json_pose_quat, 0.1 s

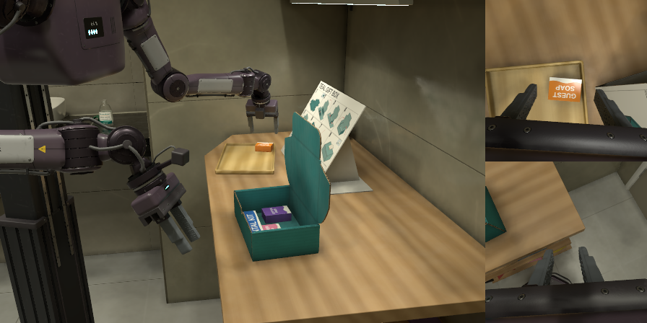R 372 -203 138, 51 -1 -86, 0 -100 1, 36. L 349 720 88, 1 33 -94, 100 -4 0, 84. Base. Camera 641 -886 556, -22 91 -34, 98 22 -3
{"right": {"position": [0.372, -0.203, 0.138], "rotation": [0.007, 0.964, 0.001, 0.266], "gripper": 0.036}, "left": {"position": [0.349, 0.720, 0.088], "rotation": [0.117, -0.709, -0.684, -0.121], "gripper": 0.084}, "base": [0.000, 0.000, 0.000]}

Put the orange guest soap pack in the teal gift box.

{"right": {"position": [0.372, -0.202, 0.138], "rotation": [0.007, 0.964, 0.000, 0.266]}, "left": {"position": [0.350, 0.720, 0.050], "rotation": [0.117, -0.710, -0.685, -0.120]}}
